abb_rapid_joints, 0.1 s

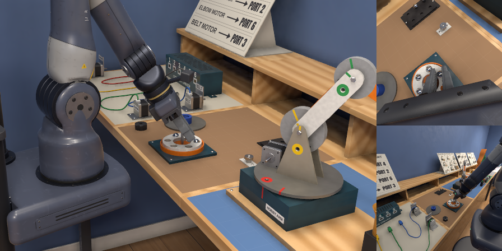R joints 3 9 140 -84 18 -68, 337 -83 57, 45 -33 -83, -59 -81 0, 14. Torso joints 425. Camera -447 -1011 573, 60 71 -38, 77 -63 3
MoveAbsJ [3.3,8.8,139.7,-84.3,17.8,-67.7], vmax, fine, tool0;
g_MoveTo 14.0;
Set_torso [425.0];

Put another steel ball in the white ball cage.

MoveAbsJ [3.3,9.0,139.7,-84.8,17.8,-67.4], vmax, fine, tool0;
g_MoveTo 8.0;
